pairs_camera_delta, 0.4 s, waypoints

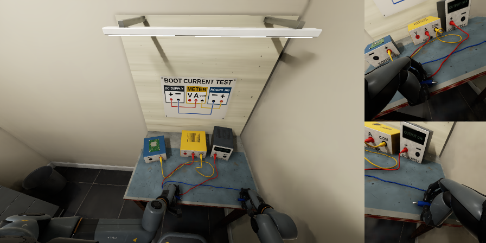R 315 416 645, -30 62 72, 35 -63 69, 0, tips 17 34 106, 25 56 108, 6 44 72, -13 40 64. L -29 406 653, 32 70 64, -1 68 -73, 0, tips 17 -34 107, 25 -55 109, 6 -44 72, -13 -40 64. Base. Camera 744, 0 -73 -69

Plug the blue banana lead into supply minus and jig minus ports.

R: position x=+0 y=-8 z=-8 grip=+1 thumb thumb_x=+2 thumb_y=+4 thumb_z=-1 index index_x=+0 index_y=-4 index_z=-1 middle middle_x=+0 middle_y=+0 middle_z=-5 ring ring_x=+0 ring_y=+0 ring_z=-5 | L: position x=+0 y=-7 z=-7 rotation rx=-0.2 ry=+0.0 rz=+0.0 grip=+1 thumb thumb_x=+2 thumb_y=-10 thumb_z=-5 index index_x=-1 index_y=+10 index_z=-6 middle middle_x=+0 middle_y=+0 middle_z=-5 ring ring_x=+0 ring_y=+0 ring_z=-5 | base forward=+0 left=+0 turn_left=+0.0
